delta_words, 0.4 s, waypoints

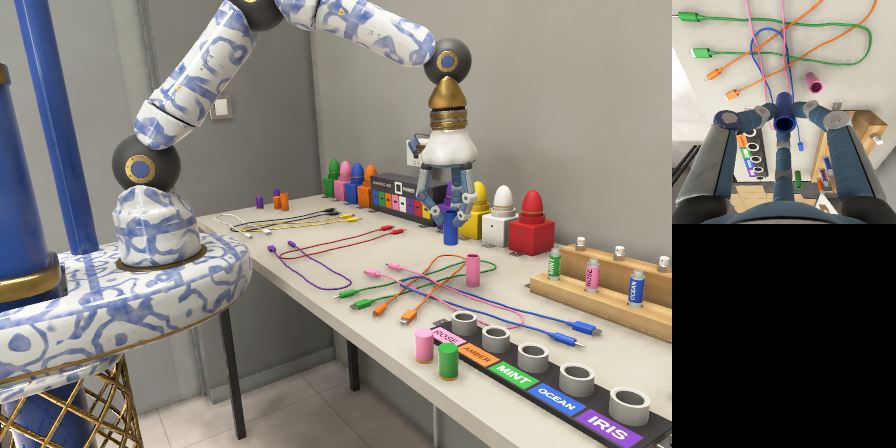R 182 216 802, 1 100 0, 100 -1 0, 19, tips 0 -17 147, 16 8 148, -15 8 148. Base. Camera 360, -2 26 97, 100 7 0

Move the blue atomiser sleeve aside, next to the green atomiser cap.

R left 18 down 2 near 155 tipaway 0 close 15t500509496i482493490m520492489 B500500500
